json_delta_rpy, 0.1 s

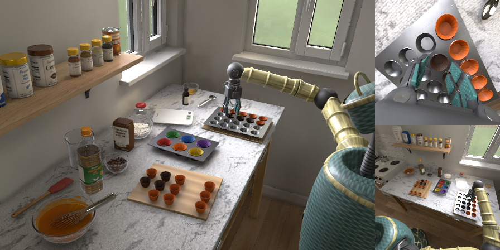R 784 -465 72, 0 0 -100, -66 -75 0, 52. Base. Camera 18 1096 913, 49 -73 -48, -82 -57 4

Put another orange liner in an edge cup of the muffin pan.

{"arm": {"position": {"x": -8.8, "y": 22.3, "z": 1.8}}}
